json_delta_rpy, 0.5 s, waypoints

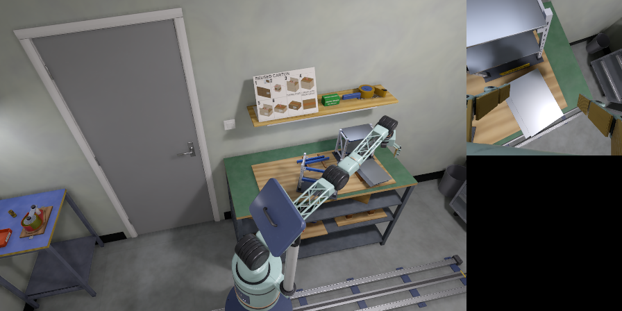R -1140 128 199, -28 -2 -96, -44 89 11, 169. Base. Camera 573 574 1678, -47 -56 -68, -72 69 -8

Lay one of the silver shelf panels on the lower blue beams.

{"arm": {"position": {"x": 33.9, "y": -13.2, "z": -85.1}, "rotation": {"roll": -4.6, "pitch": -3.0, "yaw": 35.1}}, "base": {"forward": 0.1, "left": 0.0, "turn_left": 0.0}}
